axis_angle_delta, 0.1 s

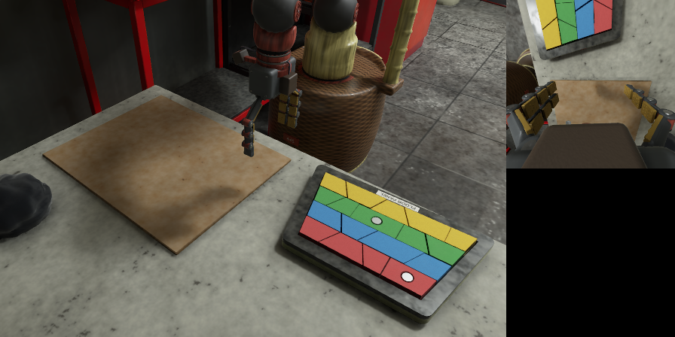R 547 170 182, 1 1 -100, 100 7 1, 132. Base. Camera 1138 609 709, -60 -49 -64, -65 76 2

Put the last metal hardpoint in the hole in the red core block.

position: -0.1 -5.0 0.4; rotation: -0.95 0.12 -0.29 0.5
base: 0.0 0.0 0.0
